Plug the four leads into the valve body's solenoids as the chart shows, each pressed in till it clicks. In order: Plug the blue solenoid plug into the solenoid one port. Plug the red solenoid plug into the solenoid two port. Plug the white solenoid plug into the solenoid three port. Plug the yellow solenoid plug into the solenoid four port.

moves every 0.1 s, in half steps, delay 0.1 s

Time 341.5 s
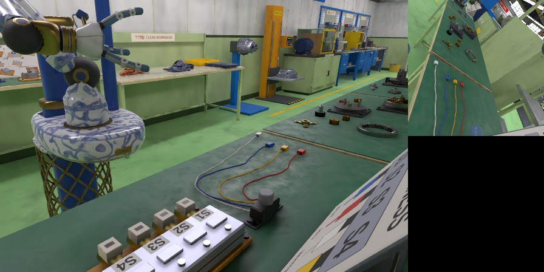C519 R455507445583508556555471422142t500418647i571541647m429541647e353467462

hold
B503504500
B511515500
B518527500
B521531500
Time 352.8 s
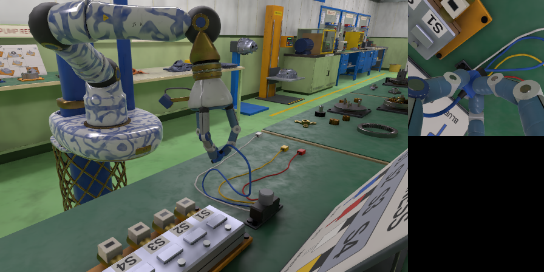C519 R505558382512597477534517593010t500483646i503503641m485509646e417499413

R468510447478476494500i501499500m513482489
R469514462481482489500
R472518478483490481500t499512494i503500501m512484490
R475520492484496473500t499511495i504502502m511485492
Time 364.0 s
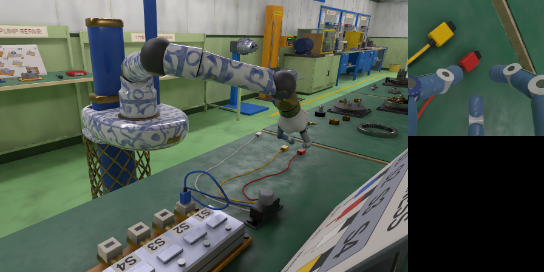C519 R578578460544577546589468467033t500475647i522512647m479512647e471515438

hold
hold
R502510504
R503524510
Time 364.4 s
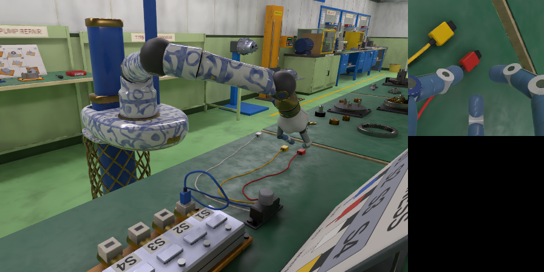C519 R578579461544577546589468467033t500475647i522512647m479512647e471516438

R505538514500502500500
R509544519500502498500e512512503
R514534523e521500510
R516520521
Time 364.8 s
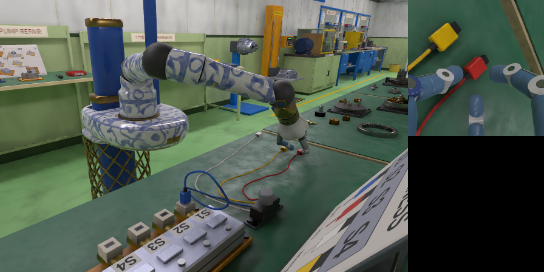C519 R579586463545577546589468467033t500475647i522512647m479512647e473518438

R513510515
R509506509
hold
R502502504
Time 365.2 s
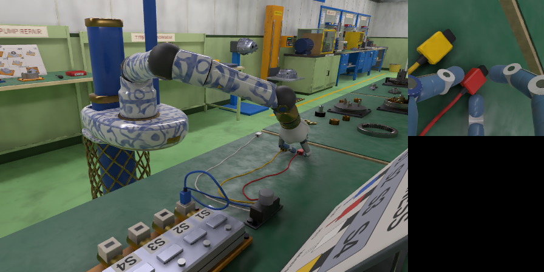C519 R582589467545576546589468466032t500477646i522512647m479512647e477518440

R500502502t500501501i498499500m502498500
Rt500504501i496498500m504497500
Ri496498500m504497500
Rt500505500i496498500m505497500
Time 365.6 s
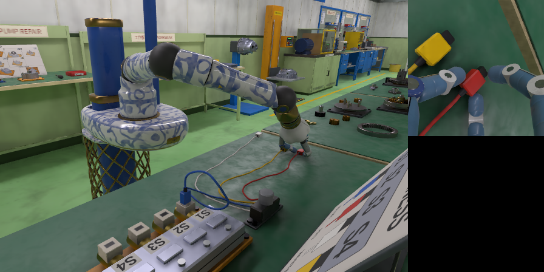C519 R582589467545577546589468466028t500479647i520511647m481511647e477518440

R500502500t500501500i496498500m501500500
Ri496498500
Rt500503498i497498498m505496497
Rt500507497i494497496m509493495
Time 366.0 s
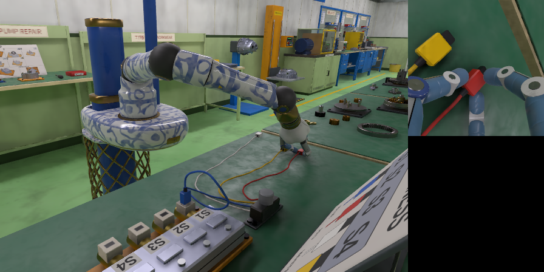C519 R582589467545577546589468467021t500482647i515508647m483511647e477518440

R500500500t500509496i491495495m512491494
R500490500i493496497
R498476498t500505498i499500500m506493497
R491460489t500503499i505503503m501494499
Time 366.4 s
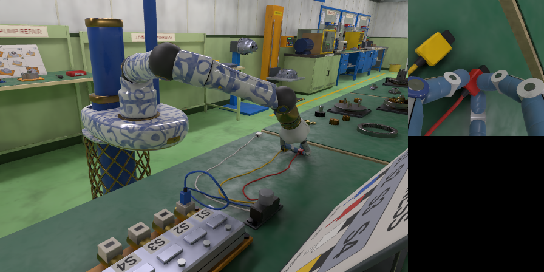C519 R582588467545576546588468467012t500483646i507504642m486511646e476517440

R481450481t500504499i504502502m503492498
R479452480i503502501m502493498
R483462485
R491480491
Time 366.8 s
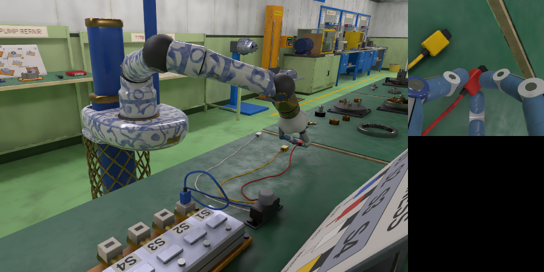C519 R579578463546577545588467466017t500482647i511507644m484510647e471511439

hold
Rt500504498
hold
R500500498t500506498i499499500m506493497
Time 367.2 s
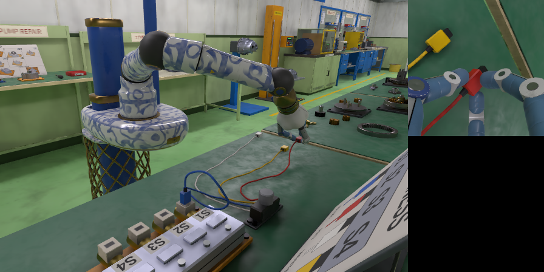C519 R578576463545577546588468467017t500482647i512507644m484510647e471511439

R495496492498498500500t500508497i497498498m508492495
R485490485494494502500i496497498
R472484470490486501500
R463478457486480501500i499499500m507491496
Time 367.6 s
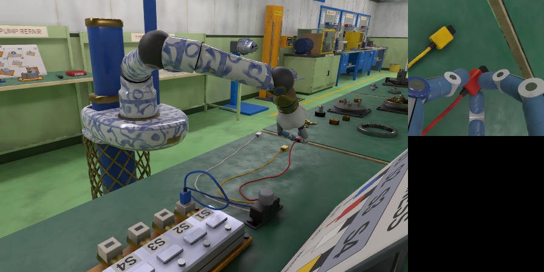C519 R577576461544578545589467469015t500483647i509505643m485510646e470510439

R452472446484476503500
R446470440482474503500t500509496i498499499m509489495
R444470438480472503500t500510495i496498497m510488493
R442472438478472502500t500511494i496498497m511488492
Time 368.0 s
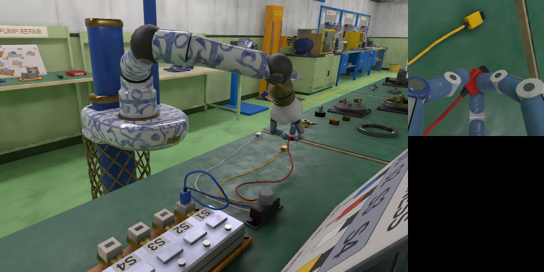C519 R566570450536583542593466489013t500483647i508504643m485510647e465507438

R442472440478472502500i496498498m512487492
R440474437480470503500t500513494i496498498m514485491
R440476439480470503500t500514493i495497497m515484489
R440478441478472502500
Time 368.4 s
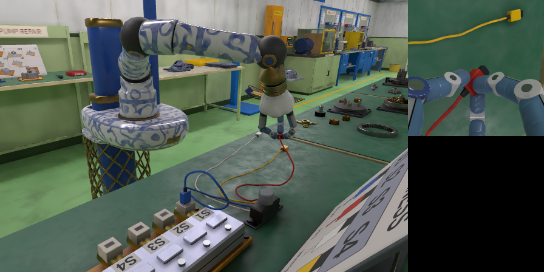C519 R551564435525590534593467517010t500484646i504502640m486510646e458502438

R438478441478472502500
R436480443480472505500i498499498
R436482443480472505500
R436484445478472502500i499499500m514483490
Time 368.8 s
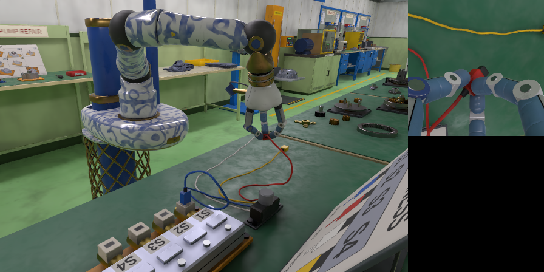C519 R539560423519595525588473538009t500484646i503502639m485510646e452499438

R434486445478470502500
R434486447480472503500t500515493i498499500m515482489
R434488447480472503500t500513494i500500501m513483490
R432490449478472502500t500511495i503502502m510485492
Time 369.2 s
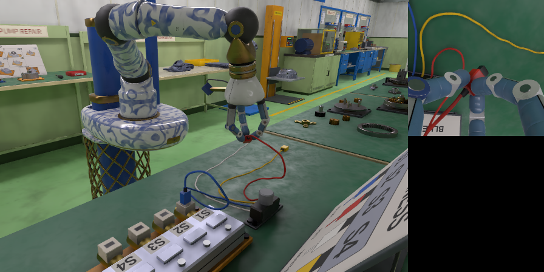C519 R523556410512599512577483562009t500484646i502502639m485510646e441495438

R432492449478472502500t500509495i505503503m508486493
R434494447478472502500t500509496i505504503
R436494445480472503500i501501501m508487494
R438496445480474503500i501500500m507489495
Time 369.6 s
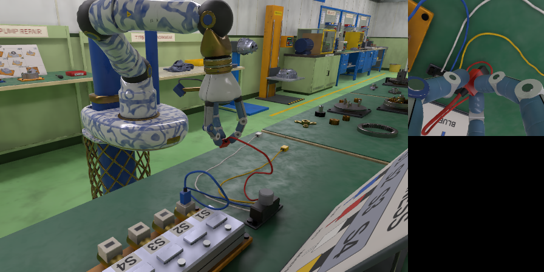C519 R508555398510600498561496579013t500483646i507505642m485509646e430493440

R440498441478474502500t500509496i501500500m506491495
R444498438478472502500t500510496i500499500m508489495
R449502432478472502500t500508496i501500500m507490495
R455504428480472501500t500510496i498499499m509488494
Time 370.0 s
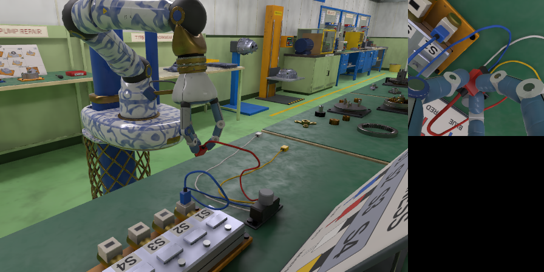C519 R495554384510598485543510590013t500483646i507504642m484510647e422494441

R461504425478474500500t500511495i497498498m511487492
R468508423478476498500t500512494i495497497m513486491
R473512434479480492500t500513493i495497497m515485490
R478518448481486485500t500515493i495497497m516484489
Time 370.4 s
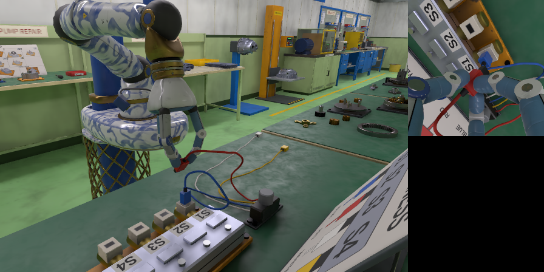C519 R486556368514595473526523594010t500484646i504502640m485510646e417499440

R480524468482494477500t500514493i497498498
R483528487482498471500
R484530497484500467500i498499499m514484490e422530522
R484530501487500465500e430524525
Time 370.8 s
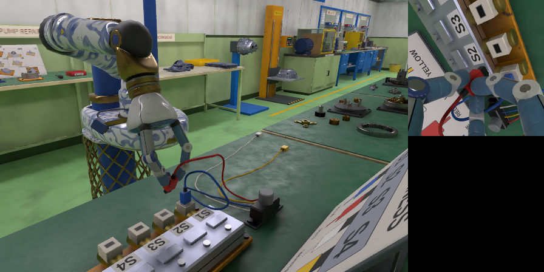C519 R483560361528588463525531592009t500484646i503501639m485510646e407503441

R486528501488502467500e440520526
R488526503490502471500i499500500e454514523
R492518503494500477500e471506516
R494510502497500486500e483502511
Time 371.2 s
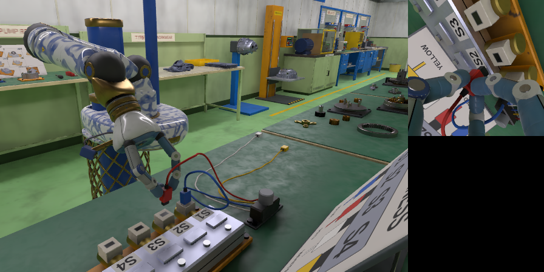C519 R480566361547576454532533589009t500484646i503501639m485510646e394507446

Rt500509496i504504503m508486494e492502505
hold
Rt500510495
Rt500507497i505502502m506492496
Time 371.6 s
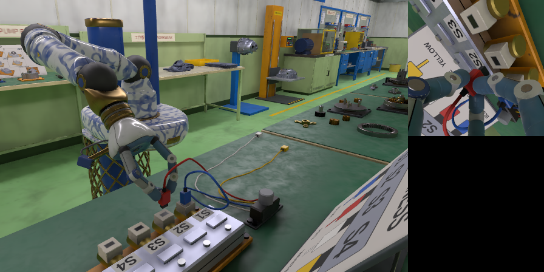C519 R479568361551572453534533588012t500483646i506504641m484509647e392508448

R500502500498500498500
R498506504494500494500i502500501
R496508506491500491500m507490495e485494513
R493512508489498491500e487490513
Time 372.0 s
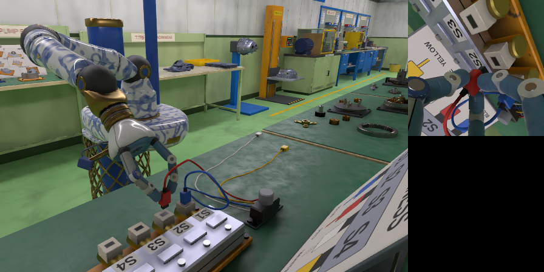C519 R479568361554569451535534587015t500483646i509505643m484510647e390507449

R495514508491498491500i499499499e489492511
R496514506494500494500
R498512502
R500512500
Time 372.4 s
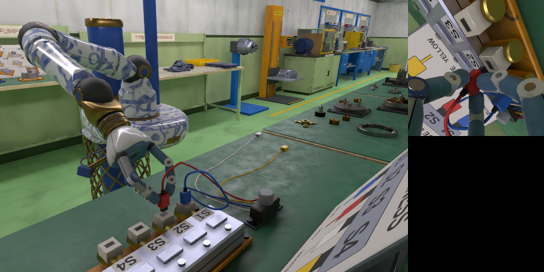C519 R478571363557563448536537585014t500483646i508505642m484510647e389506450

R502514498
R502514498
R502512500
Rt500509496i498499499m510489494
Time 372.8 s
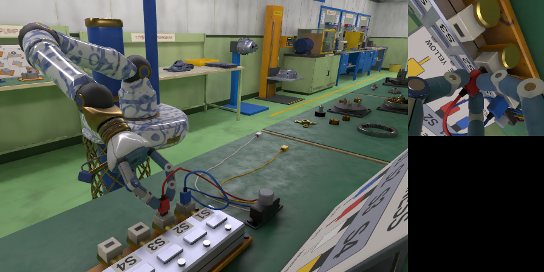C519 R479574362557563448536538585014t500483646i508505642m483509646e389507450

Rt500512495i495497498m513489493
Rt500514493i493496496m516488491
Rt500516492i493496495m518487489
Rt500517492i494497496m519486489
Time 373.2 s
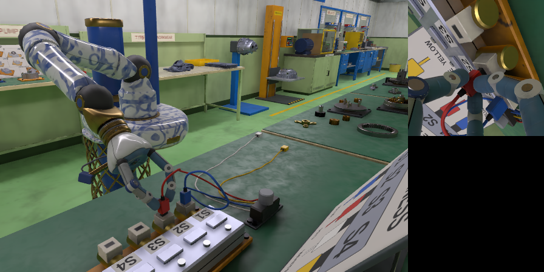C519 R478574362557563448536538585011t500483646i504502640m484508646e389507450

R502506498t500518491i495497497m520485487
R502510498t500523487i491495494m525481481
R502512498m526481481
R504518498m526481480
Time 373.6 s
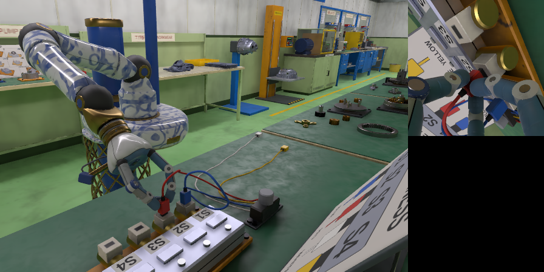C519 R478574362557563448536538585008t500484646i501501638m484509646e389507449

R506524496
R504522496i494496496m527481480
hold
R502510500i492496495m528484480
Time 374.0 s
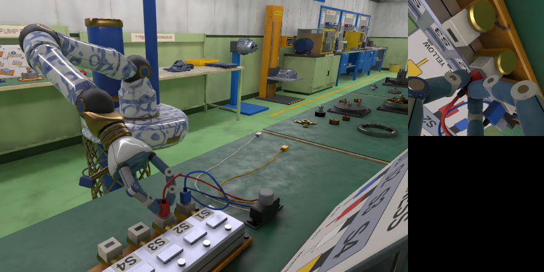C519 R479576362558562447536538585007t500484646i499500636m484508646e390508449

R500506500
R500504500
hold
hold
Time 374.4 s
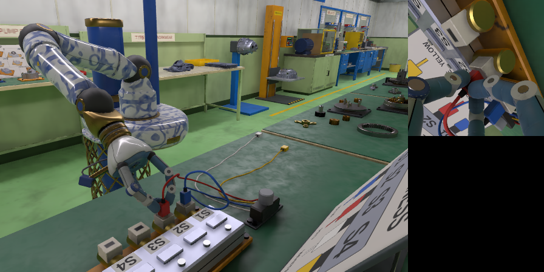C519 R478575362557563447536538585007t500484646i499500636m485510646e390507449

Rt500521489m526483482
Rt500510495i496498498m513491493
Rt500499500i499500500m501500500
Ri501501500m499500500
Rt500499500i502501501m499501500
Rt500499500i503502501m499501500
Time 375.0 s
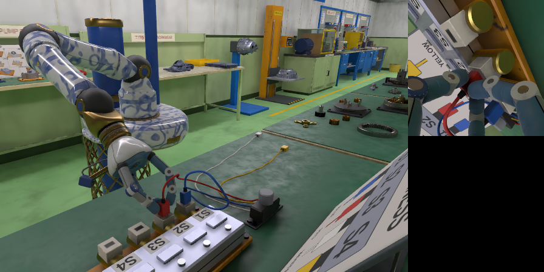C519 R478576362557563448536538585010t500482646i499500636m483511647e390508449

Rt500497500i504502501m498501500
Rt500494500i512506505m495502499
Ri515508507m496501500
Ri514508507m498500500
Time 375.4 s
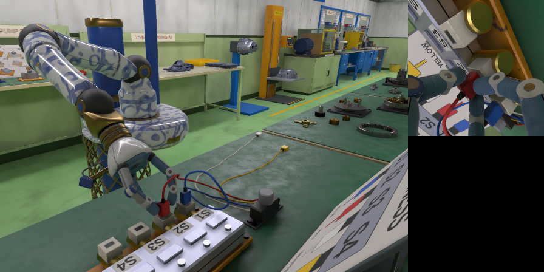C519 R479576362557563448536538585024t500476646i510506641m479513646e390508449

Ri510506505
R500500500i511506505
Ri512507506
R498498502i514508506
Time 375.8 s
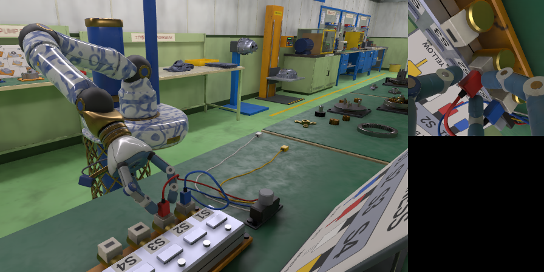C519 R478575362557563448536538585027t500476646i514508643m479512646e390507449

R496496504i515509506
R487488511i508505503
R474476524i498499499
R465466538502500500500i495497498
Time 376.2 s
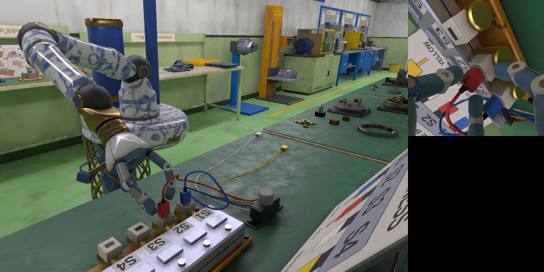C519 R476574364557563448536537585037t500475646i526515649m479512646e388506451

R466462548504502500500
R483464561512506501500
R507472571520510501500
R530480578526514504500
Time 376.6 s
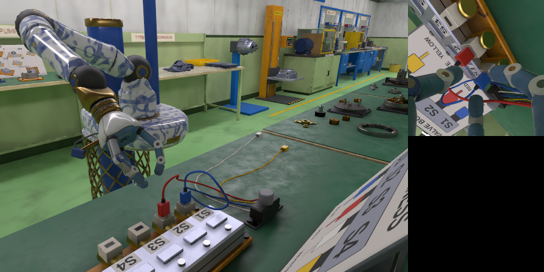C519 R472565378554568450541531586033t500475646i522513647m479512646e384494462

R546486582530518504500
R554490584534520505500
R556492586536520505500
R556494586534520505500
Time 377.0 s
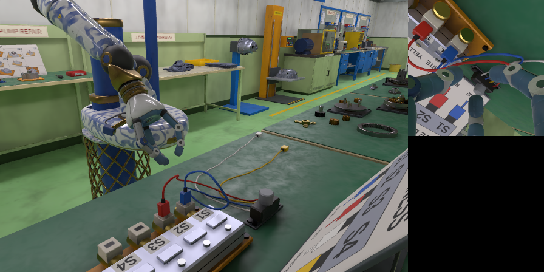C519 R482563396546579459553513584033t500475646i522513647m479512646e396477466

R556494584534520505500
R556496584534520505500
R554498582534518505500
R556500584534518505500
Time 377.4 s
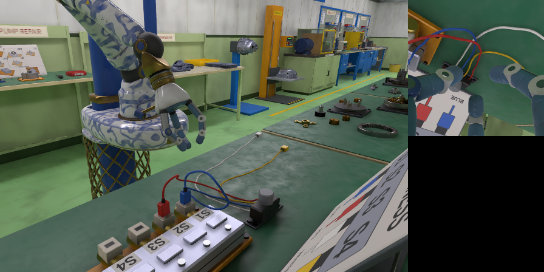C519 R494562414538588473565495576033t500475646i522513647m479512646e407470467

R558502585536520505500
R556502584534520505500
R554504584534520505500
R554506584534520505500
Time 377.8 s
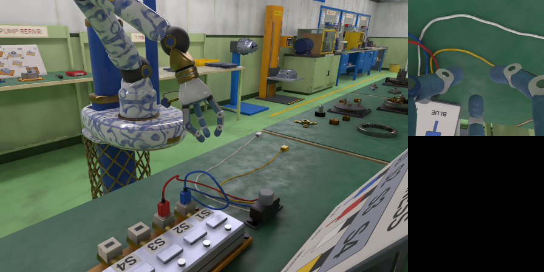C519 R506563433533594489576480561033t500475646i522513647m479512646e418467464

R556508582534520505500
R556508584534520503500
R556510584534520503500
R556514584534520503500
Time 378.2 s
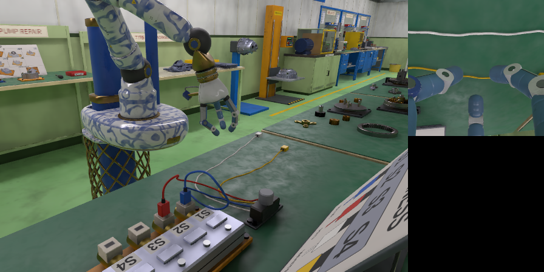C519 R516565449530595505584471545033t500475646i522513647m479512646e425468461

R556516584534520505500
R554516582534520505500
R552518584534520503500
R552520584534522503500
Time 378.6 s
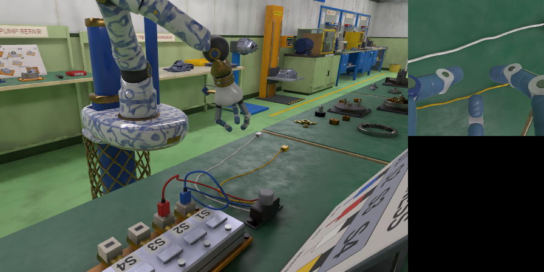C519 R530569470530592526591464521033t500475646i522513647m479512646e440473454

R554520582534522503500
R554522582532520502500
R554526584532520502500
R550526578530520502500
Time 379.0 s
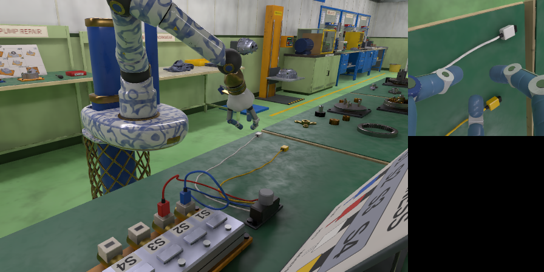C519 R541574487533586540593464500033t500475646i522513647m479512646e449478451

R543522569528518502500
R534518555522514502500
R523512536514510501500
R513506519508506499500
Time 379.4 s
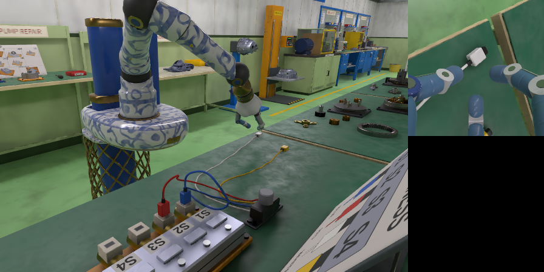C519 R549578500536578551593468483033t500475646i522513647m479512646e460486447

R505502508504502498500
hold
hold
R502508506
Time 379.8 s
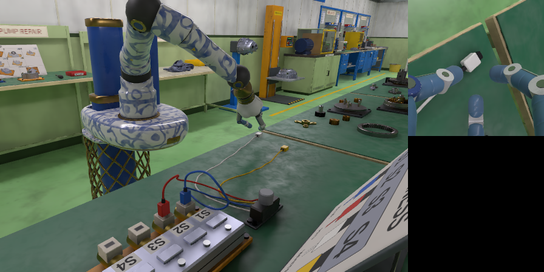C519 R551579502538577552593468481033t500475646i522513647m479512646e462488447

R505516512500502500500
R511526519
R514532523500504500500
R514532523
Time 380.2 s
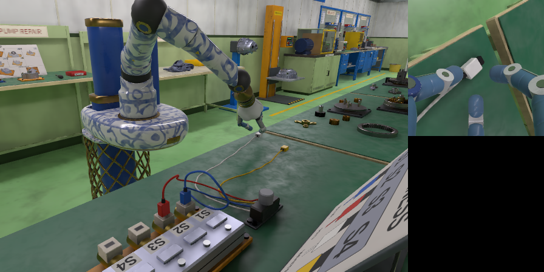C519 R553584506538576552592468479033t500475646i522513647m479512646e468490448

R513530519
R509522513
R505514510
R502506504
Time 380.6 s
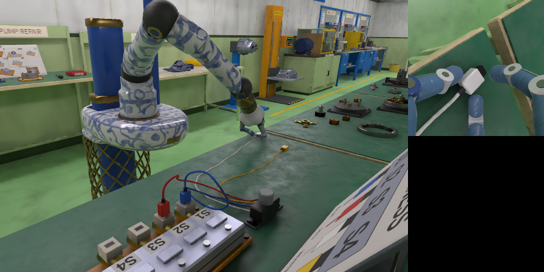C519 R555589509539576552592468479033t500476646i522513647m479512646e473492449

hold
R502502500t500501501i498499500m502499500
Rt500507501i496497500m504498500
R500504500t500504501i496497500m504498500
Rt500504500i495497500m504498500
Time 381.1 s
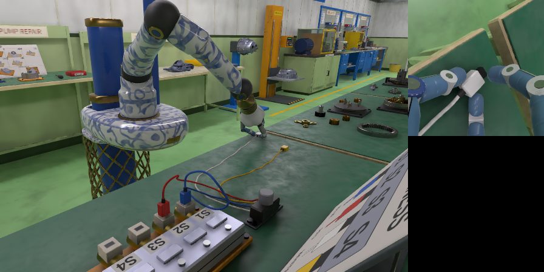C519 R555589509539576552592468478024t500482646i519510647m482511646e473492449

Rt500499500i495498500m499500500
Rt500501500i499500500m500499500
Rt500504499i496498498m505496498
Rt500507498i493496496m509493496
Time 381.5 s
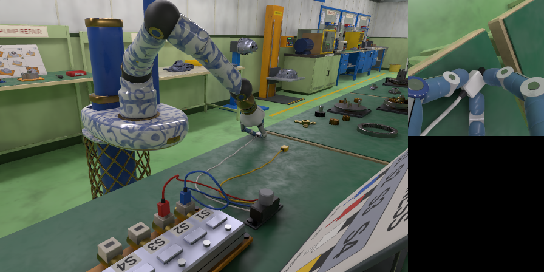C519 R555589509539576552592468478021t500483646i515509647m482511647e473492449

R500498500t500508496i491495494m511492494
R500490500t500506497i495497497m508493495
R498478498t500503499i502501501m503494498
R491460489t500502499i505503503m501494499
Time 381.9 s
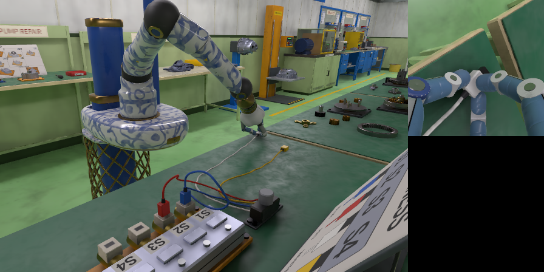C519 R555588509539576551592468478013t500484646i508505642m486512646e473492449

R486448479
R484452477t500504498i501501501
R487466481t500505498i499499500m504495498
R493482489t500506498i497498499m506494497e484488503
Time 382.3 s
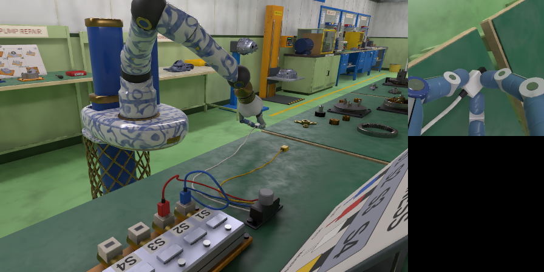C519 R552578505539577551592468478017t500483646i511507644m484511646e464486448

Rt500505498i499499499m505495497e496492504
R500498500t500503499i501501500m503495498
hold
Rt500504498i501500500m504494497
R495496490498496500500t500507497i497498498m507493496
